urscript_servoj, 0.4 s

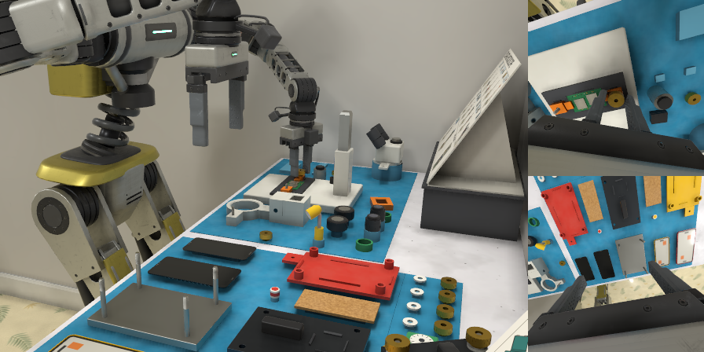R joints 94 68 -77 114 -81 105 -132, 380 -300 1037, 0 0 -100, 0 -100 0, 110. L joints 63 77 -92 121 69 -69 -159, 318 319 796, 0 0 -100, 46 89 0, 34. Torso joints 401. Base. Camera 723 -1022 1211, -34 89 -30, 93 36 1
servoj([1.6432, 1.1897, -1.3407, 1.9956, -1.4196, 1.8295, -2.3123]) # right
rq_move(0) # right
servoj([1.0953, 1.3391, -1.6091, 2.1159, 1.2033, -1.2073, -2.7708]) # left
rq_move(177) # left
set_torso([0.401])
set_base([0.000, 0.000, 0.0000])

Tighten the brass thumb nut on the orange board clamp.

servoj([1.0487, 1.3428, -1.5596, 2.1170, 1.1974, -1.2125, -1.8672]) # left
set_base([0.000, 0.000, 0.0001])
